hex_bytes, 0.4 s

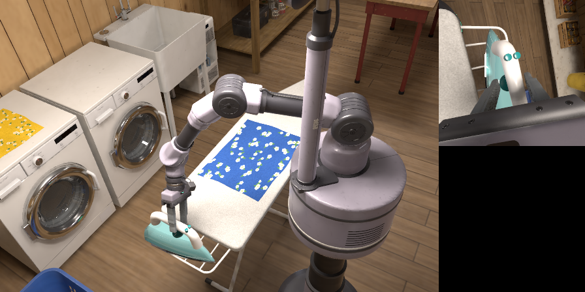R -242 1152 832, -5 91 -42, -48 -39 -78, 52. Camera 2137, -6 68 73, 100 8 0

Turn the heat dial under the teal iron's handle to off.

87089F89059E8487AD86D
